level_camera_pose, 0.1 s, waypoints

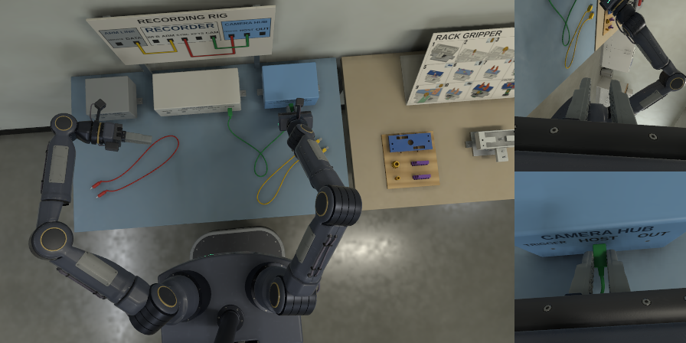R 120 1323 372, -5 77 63, 100 1 8, 15. L -331 1120 221, 94 33 -9, 33 -94 1, 22. Base. Camera 1378, 0 99 11, 100 0 0
R530831343495577563600501508015 L417780305594533491533406501022 B500500500

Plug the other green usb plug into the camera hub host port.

R530831343495578563600500507029 B500501500
